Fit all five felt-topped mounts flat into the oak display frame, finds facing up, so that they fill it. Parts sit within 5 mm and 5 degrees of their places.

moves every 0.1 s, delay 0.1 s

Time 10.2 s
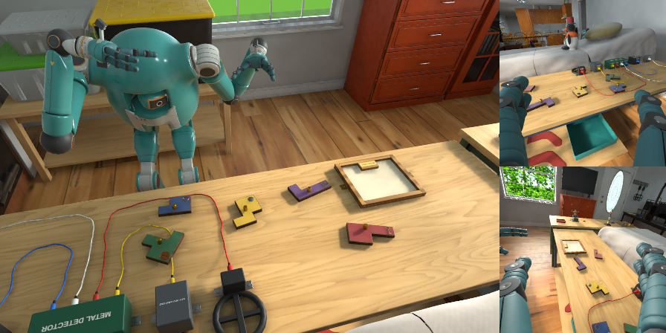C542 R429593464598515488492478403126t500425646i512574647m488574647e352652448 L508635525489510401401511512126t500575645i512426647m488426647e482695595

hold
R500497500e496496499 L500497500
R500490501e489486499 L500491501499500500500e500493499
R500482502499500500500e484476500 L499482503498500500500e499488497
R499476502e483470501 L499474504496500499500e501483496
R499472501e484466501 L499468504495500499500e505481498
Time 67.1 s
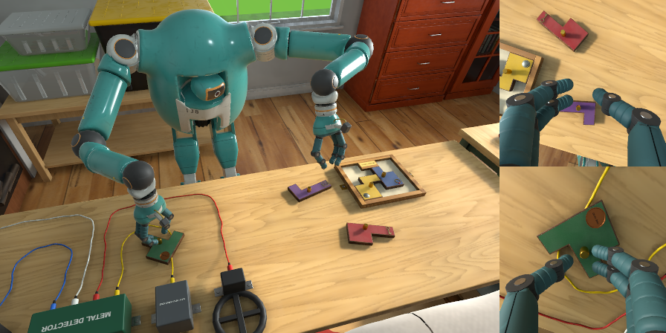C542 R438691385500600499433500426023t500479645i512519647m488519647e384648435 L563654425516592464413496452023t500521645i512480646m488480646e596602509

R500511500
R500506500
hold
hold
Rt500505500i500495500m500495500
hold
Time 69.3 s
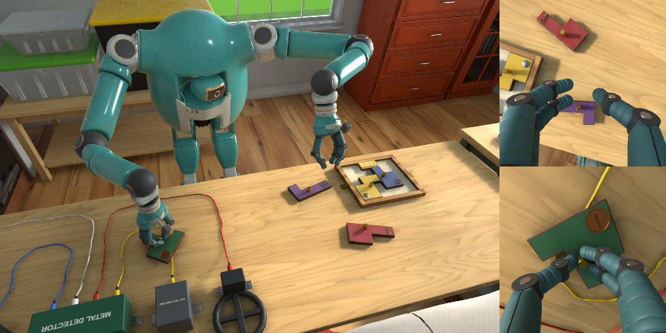C542 R438694385500600500433500426003t500487645i512505645m488508646e385649436 L563654426516592464413496452023t500521645i512480646m488480646e596602509

R500472500e493482491
R499472500e493479490
R499476500e494480492
R500482500e495485494
R500490500e497491496
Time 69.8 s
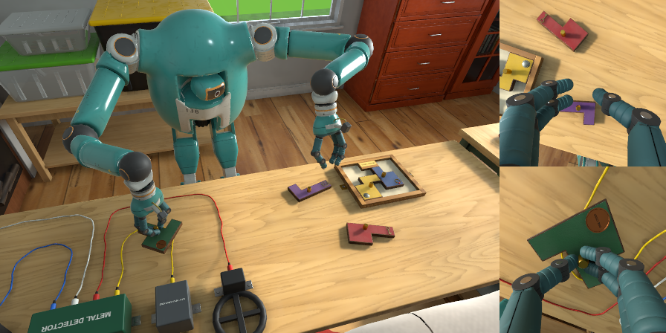C542 R437681385500600500433500426003t500487645i512505645m488508646e382640432 L563654426516592464413496452023t500521645i512480646m488480646e596602509

R500496500
hold
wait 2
B500501500
B500504501
B500509502
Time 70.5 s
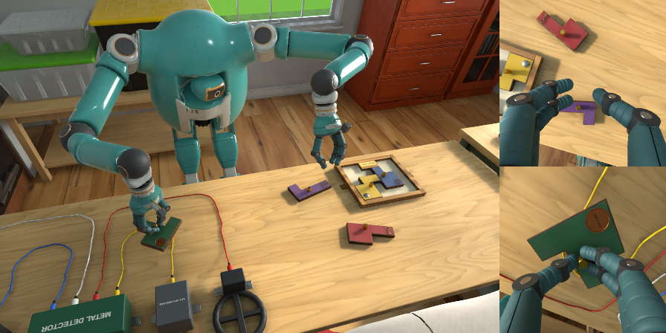C542 R437679385501600500433500426003t500487645i512505645m488508646e381637431 L563654426516592464413496452023t500521645i512480646m488480646e596602509

B501514503
B501518504
B501523505
B501526506
B501530507
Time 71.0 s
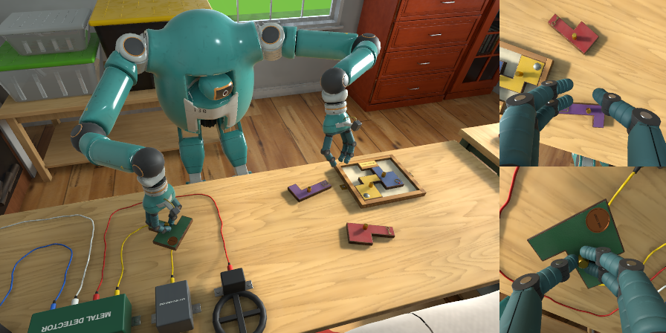C542 R447679386501600500434501425003t500487645i512505645m488508646e390637431 L572654428516592464413496450023t500521645i512480646m488480646e604602512

B502532508
B502534508
B502536508
Rt500507497i500497499m500493497 B501537508
B501538508
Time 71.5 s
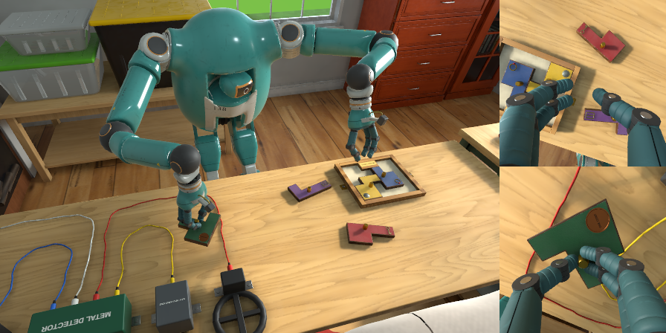C542 R469679389500600500436501423003t500487645i512505645m488508646e411637433 L593654435517592465415496448023t500521645i512480646m488480646e622602520

B501537509
R500500500 B502537509
B502535508
B502533507
B501531507
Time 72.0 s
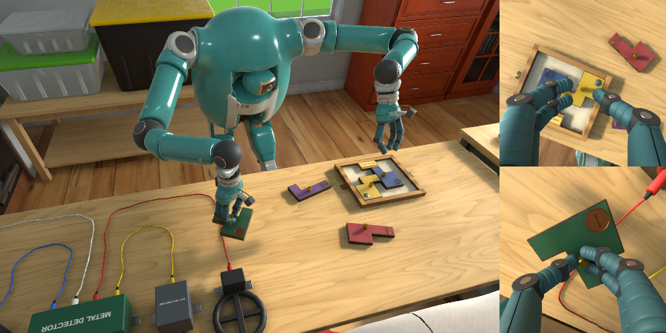C542 R493679394500600500439500421003t500487644i512505645m488508646e433637435 L616654444518592465416496445023t500521645i512480646m488480646e642602529

B501528507
B501524506
B501521505
B501517503
B501512502
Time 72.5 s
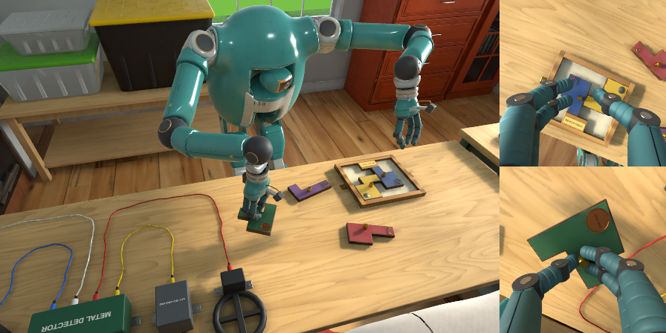C542 R511679397500600500441500420003t500487644i512505645m488508646e450637438 L632654450519592466418496443023t500521645i512480646m488480646e656602537

B500507502
hold
B500503501
B501507501
B502512502
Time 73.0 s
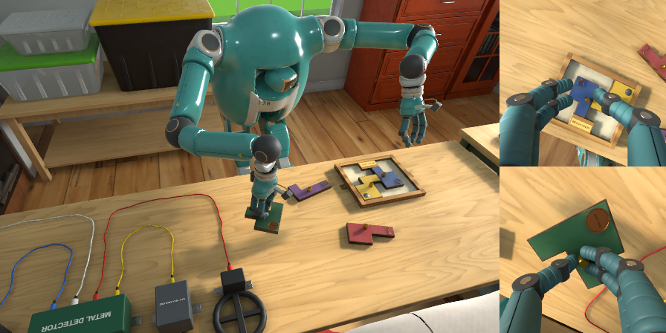C542 R515679399501600500441501419003t500487644i512505645m488508646e454637438 L636654452519592466418496443023t500521645i512480646m488480646e660602539

B503517504
B503521505
B504525506
B504528506
B505532507
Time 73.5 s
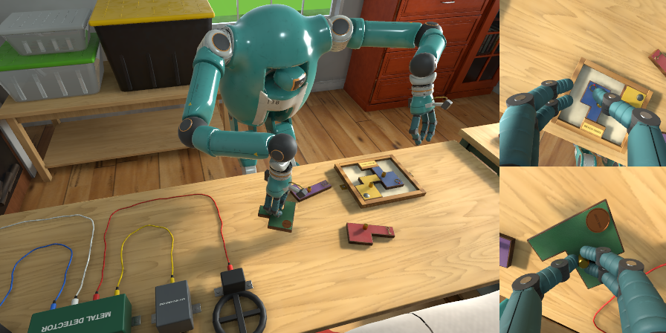C542 R526679400501600500442501418003t500487644i512505645m488508646e465637439 L647654456520592466419496442023t500521645i512480646m488480646e669602542

B505534508
B505535508
B505536508
B505537509
B506538509
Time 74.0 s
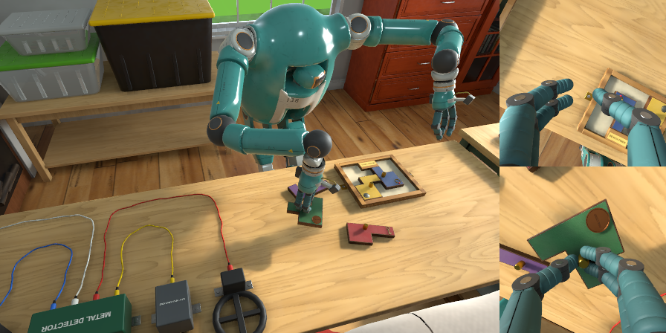C542 R549679404500600500445501417003t500487644i512505645m488508646e487637441 L668654463521592467421496439023t500521645i512480646m488480646e688602551

Ri500498499 B506537509
B505536508
B505534508
B505532507
B504529507
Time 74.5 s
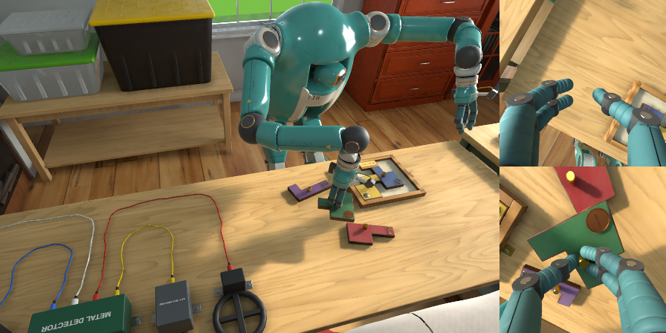C542 R573679409500600500447500415003t500487644i512505646m488508646e510637444 L690654472522592468423496437023t500521645i512480646m488480646e707602560

B504526506
B503522505
B503518504
B502514503
B501509502
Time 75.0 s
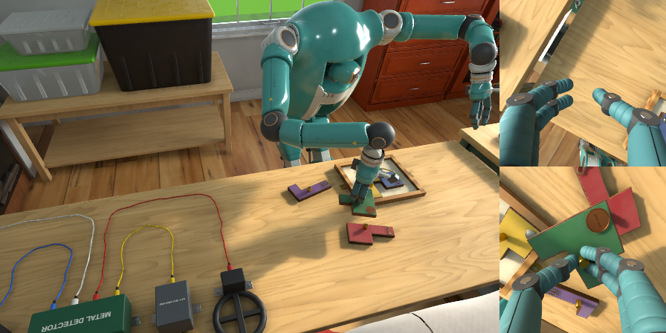C542 R590679413500600500449500414003t500487644i512505646m488508646e525637447 L705654478522592468424496435023t500521645i512480646m488480646e720602567

B500504501
hold
hold
hold
hold
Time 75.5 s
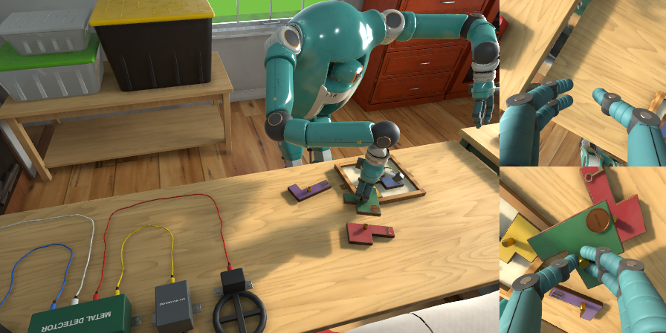C542 R592679414500600500449500414003t500487644i512505646m488508646e528637447 L707654479523592468424496435023t500521645i512480646m488480646e722602568

R501499502500496500500e497495498
R501499505500490500500e495490496
R503499508500482500500e496491497
R504499511500475500500
R504499514500468500500
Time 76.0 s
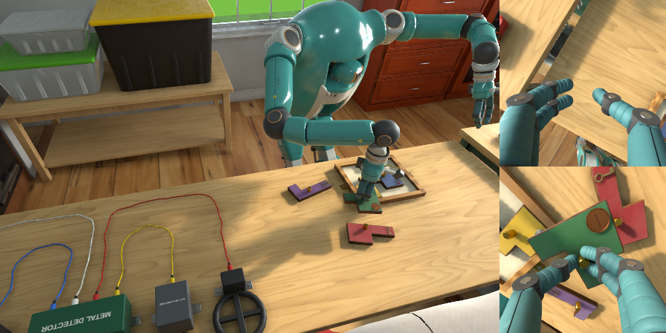C542 R593679416500600500463500407003t500487644i512505646m488508646e527635446 L707654479523592468424496435023t500521645i512480646m488480646e722602568

R505499516500464499500
R505499517500463499500
R505500516500463500500
R505500517500462500500
R505499517500462500500
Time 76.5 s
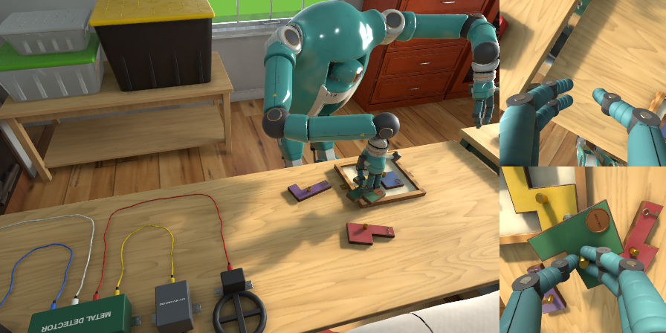C542 R596679424500600500527500404003t500487644i512505646m488508646e526633446 L707654479522592468424496435023t500521645i512480646m488480646e722602568

R505499517500462500500
R505500516500462500500
R505500517500462500500
R505500517500462499500
R505500516500462499500e501494497
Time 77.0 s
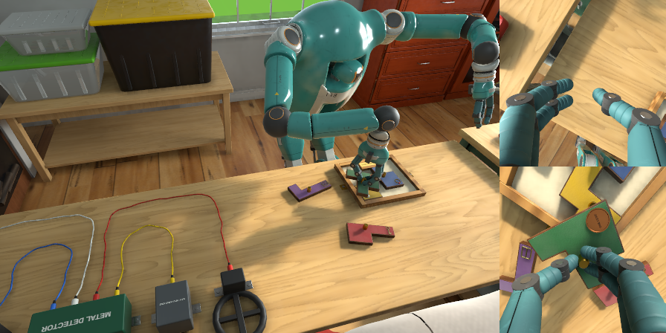C542 R599679433500600500583500444003t500487644i512505646m488508646e527632446 L707654479522592468424496435023t500521645i512480646m488480646e722602568

R505499516500462500500
R505499517500462500500
R506499517500462500500
R506500517500463500500
R505500517500462500500
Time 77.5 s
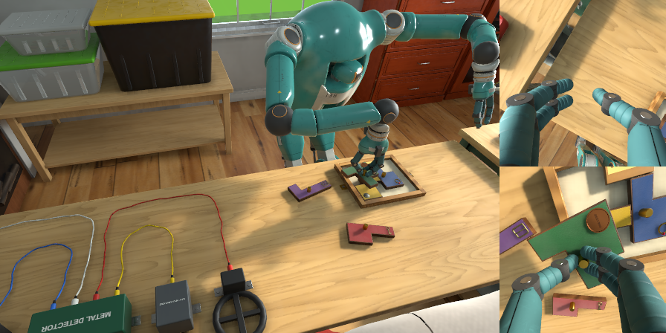C542 R602679442500600500599500512003t500487644i512505646m488508646e528630444 L707654479522592468424496435023t500521645i512480646m488480646e722603568

R504500517500462500500
R505499516500462500500
R505500516500463500500
R505501517500463500500
R505504516500465500500
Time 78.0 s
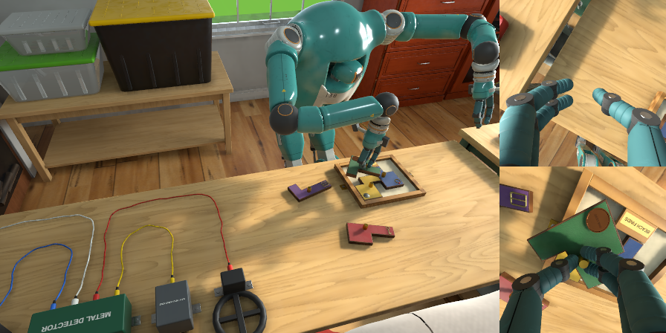C542 R605679451500600500568500574003t500487644i512505646m488508646e531628444 L707654479523592468424496435023t500521645i512480646m488480646e722603568

R505508514500468500500
R504511511500475500500
R502511508500482500500
R501509504500490500500
R500507501
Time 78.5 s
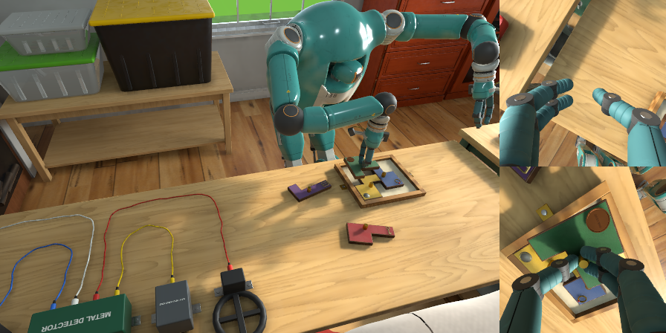C542 R607683458500600500522500598003t500487644i512505646m488508646e534629444 L707654479522592468424496435023t500521645i512480646m488480646e722603568

hold
R500501500
R500500500500500500500
hold
hold
R500502501501499501500i500498500m500492497
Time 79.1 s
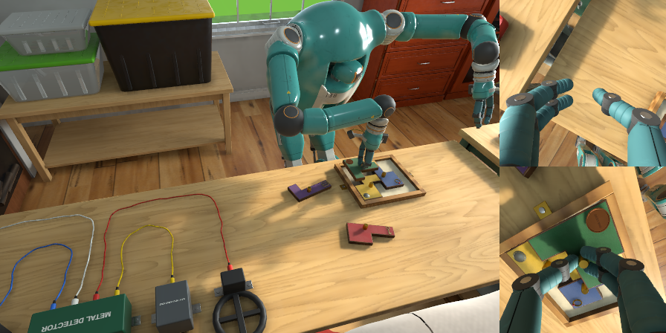C542 R607685458500600500518500598003t500487644i512505646m488508646e534630444 L707654479522592468424496435023t500521645i512480646m488480646e722603568

R500504501
R501505502501499501500
R501505501501499501500
R500506501501499501500
R499506501501499501500
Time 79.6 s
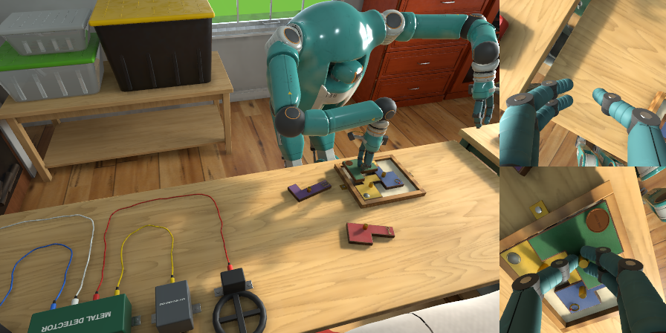C542 R607688459498600502517499599002t500487644i512505646m488508646e535631445 L707654479522592468424496435023t500521645i512480646m488480646e722603568

R500505501
R500505500
R500505500
R500506500
R501505500
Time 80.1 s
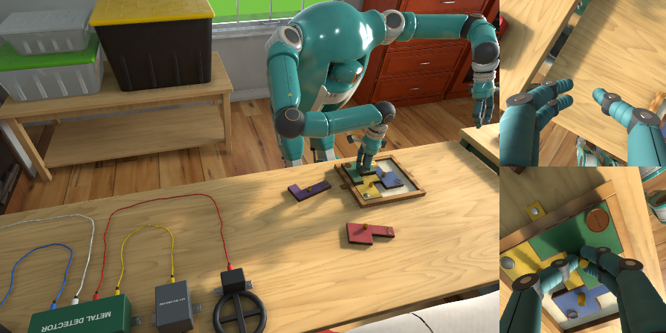C542 R607691459497600502516498599002t500487644i512505646m488508646e535633445 L707654479522592468424496435023t500521645i512480646m488480646e722603568

R501505500
R500505500
R500506500
R500506500
R500505500
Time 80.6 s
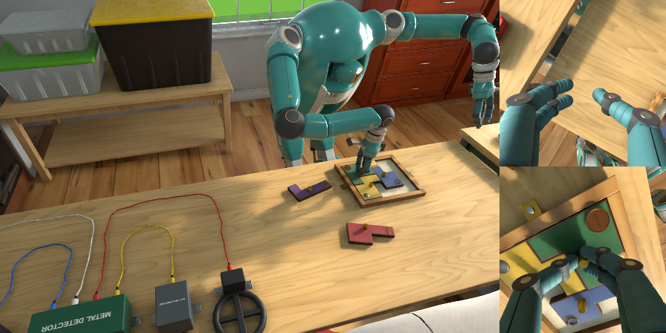C542 R607694459497600502516498599002t500487644i512505646m488508646e535634446 L707654479522592468424496435023t500521645i512480646m488480646e722603568

R500500500
hold
hold
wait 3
R499499500t500505498m500494497
Rt500502499i500499499m500498499
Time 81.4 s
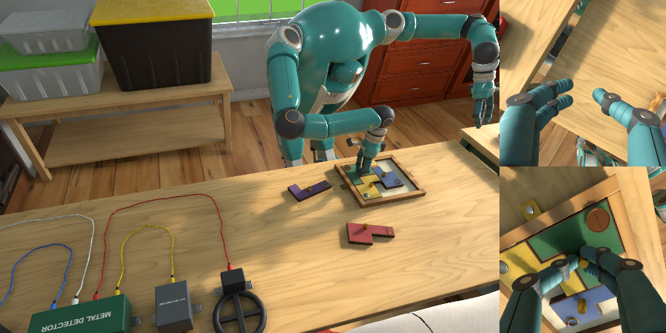C542 R607694459497600502516498599002t500487644i512505646m488508646e535634446 L707654479522592468424496435023t500521645i512480646m488480646e722603568

Rt500499500i500501500m500501500
R500498500t500498500i500502500m500502500
R500495500t500497500i500504500m500503500
R500491500t500496500i500505500m500504500
R500483500t500492500i500512500m500510500
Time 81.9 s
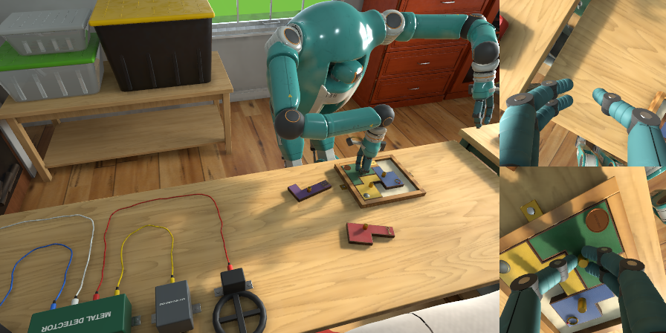C542 R607693459497600502516498599007t500485645i512507646m488510646e535634446 L707654479522592468424496435023t500521645i512480646m488480646e722603568

R497476499499501500500t500494500m500508500
R488473495496507496500t500498500
R476474490493514493500t500501501
R463479485491523491500
R452487480491530491500
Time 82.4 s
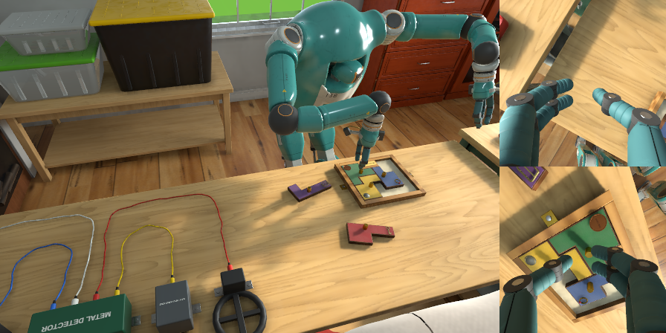C542 R602681457503600496526503596023t500479645i512519646m488519646e528628444 L708654479522592468424496435023t500521645i512480646m488480646e722603568

R444495476494534493500
R441501475498536494500
R442507475500537496500
R445512476501535497500
R454514480501529497500
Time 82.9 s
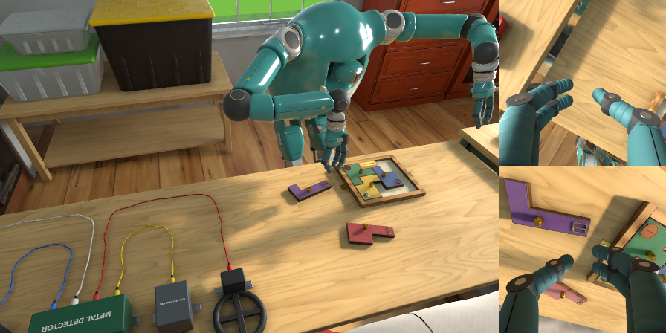C542 R572679445508598482579505562022t500480646i512519646m488519646e494621453 L707654479522592468424496435023t500521645i512480646m488480646e722603568

R464514484500522497500
R479511490500513498500
R490508495500506499500
R497504498500502500500
R500502500
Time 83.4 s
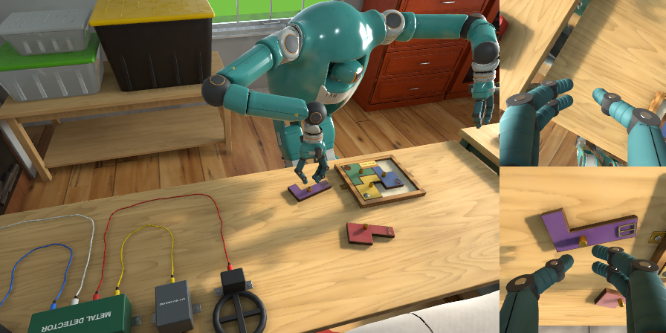C542 R556685438506598481595501531022t500480646i512519646m488519646e480615461 L707654480522592468424496435023t500521645i512480646m488480646e722603568

hold
hold
R500505500504500501500
R500510500508500502500
R501513500510500503500
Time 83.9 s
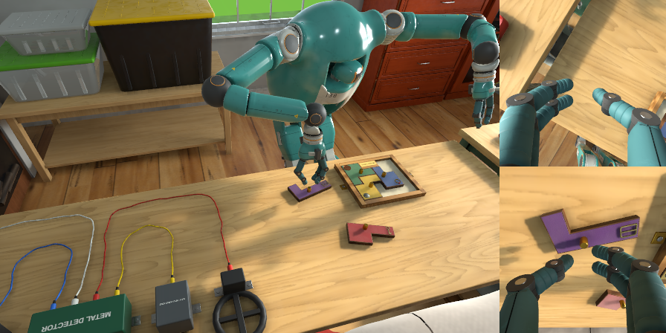C542 R556686438505598483595501531022t500480646i512519646m488519646e481616461 L707654480522592468424496435023t500521645i512480646m488480646e722603568

R500514499511500504500
R500515499509500503500
R500515500506500502500
R500512500
R500508500
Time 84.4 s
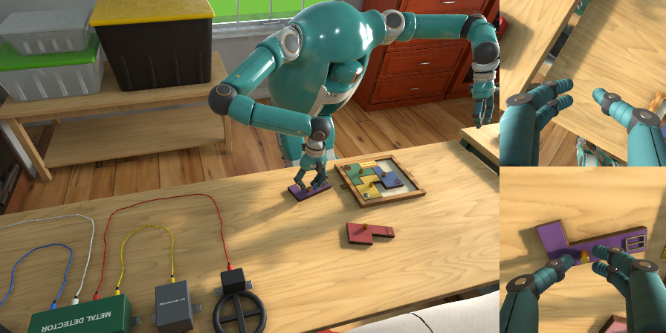C542 R556694438500600499595500530022t500480646i512519646m488519646e485622458 L707654479522592468424496435023t500521645i512480646m488480646e722603568

hold
hold
hold
Rt500505500i500496500m500496500
hold
R500501499t500505500i500496500
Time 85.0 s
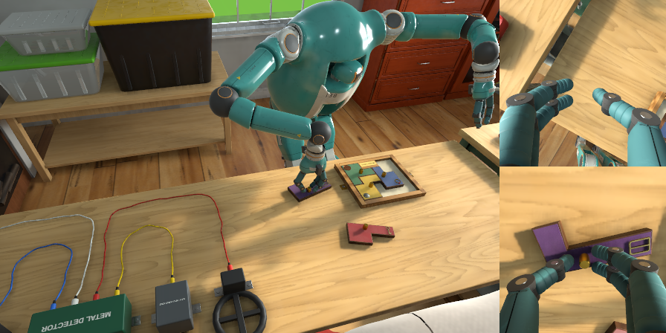C542 R556696438500600500595500530019t500482646i512518646m488518646e486623458 L707654479522592468424496435023t500521645i512480646m488480646e722603568

Rt500505500i500496500m500496500
Rt500505500i500496500m500496500
R500501500t500505500i500496500m500496500
Rt500501499i500496500m500496500
Rt500499500i500496500m500496500
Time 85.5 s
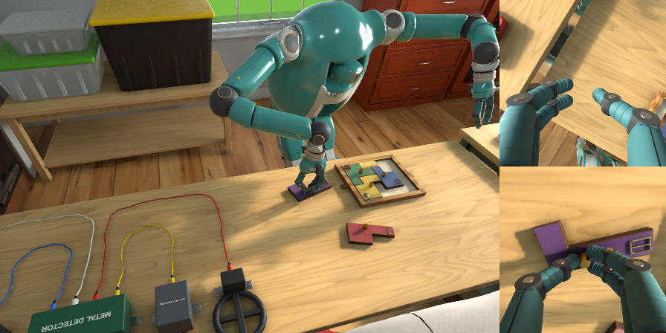C542 R555696438500600500595500530007t500488646i512512646m488513646e486623458 L707654480522592468424496435023t500521645i512480646m488480646e722603568

Ri500496500m500501500
Ri500495500
Ri500495500
Rt500502499i500499499m500497499
Rt500506498i500497498m500494499
Rt500509496i500495497m500492497
R500498500t500505498i500497498m500495498
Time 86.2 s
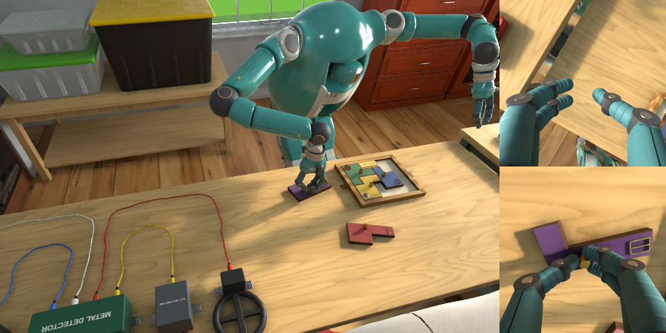C542 R556696438500600500595500530005t500488645i512508646m488512646e486623459 L707654480522592468424496435023t500521645i512480646m488480646e722603568

R500495500i500497499
R500488500t500504498
R500482500t500505498m500495498
R504477500
R511475499t500506498i500497499m500494498
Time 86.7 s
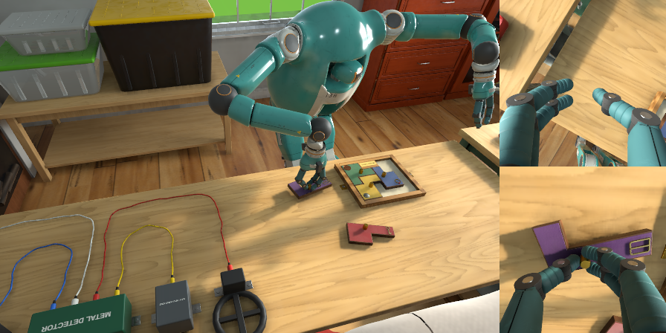C542 R555691438500600500595500530003t500489645i512507646m488511646e485621458 L707654479522592468424496435023t500521645i512480646m488480646e722603568

R523476500500502500500m500493498e518497487
R536479500500504500500t500507497i500496498
R547484500500505500500
R556490500500506500500m500493497
R560496501500506500500
